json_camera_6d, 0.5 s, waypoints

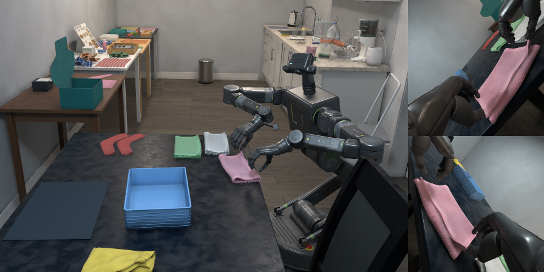R 178 59 2044, -40 88 24, -68 -11 -72, 24, tips 15 27 125, 21 66 125, 4 66 125, -13 67 121, -28 69 110. L 238 143 1837, -39 89 24, 91 41 -4, 25, tips 15 -27 124, 21 -67 125, 4 -67 125, -12 -67 122, -28 -69 109. Base. Camera 1632, 2 -93 -37
{"right": {"position": [0.178, 0.059, 2.044], "rotation": [0.613, 0.455, -0.646, -0.682, -0.108, -0.723], "gripper": 0.024, "thumb": [0.015, 0.027, 0.125], "index": [0.021, 0.066, 0.125], "middle": [0.004, 0.066, 0.125], "ring": [-0.013, 0.067, 0.121], "little": [-0.028, 0.069, 0.110]}, "left": {"position": [0.238, 0.143, 1.837], "rotation": [0.140, -0.204, 0.969, 0.909, 0.414, -0.045], "gripper": 0.025, "thumb": [0.015, -0.027, 0.124], "index": [0.021, -0.067, 0.125], "middle": [0.004, -0.067, 0.125], "ring": [-0.012, -0.067, 0.122], "little": [-0.028, -0.069, 0.109]}, "base": [0.000, 0.000, 0.000]}

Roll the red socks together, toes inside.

{"right": {"position": [0.094, -0.042, 2.005], "rotation": [0.703, 0.342, -0.624, -0.693, 0.131, -0.709], "gripper": 0.026, "thumb": [0.015, 0.027, 0.125], "index": [0.021, 0.067, 0.125], "middle": [0.004, 0.068, 0.125], "ring": [-0.013, 0.067, 0.121], "little": [-0.028, 0.070, 0.110]}, "left": {"position": [0.160, 0.048, 1.780], "rotation": [0.244, -0.284, 0.927, 0.956, 0.229, -0.181], "gripper": 0.028, "thumb": [0.015, -0.025, 0.124], "index": [0.021, -0.068, 0.125], "middle": [0.004, -0.068, 0.125], "ring": [-0.012, -0.069, 0.122], "little": [-0.028, -0.070, 0.109]}, "base": [0.000, 0.000, 0.000]}
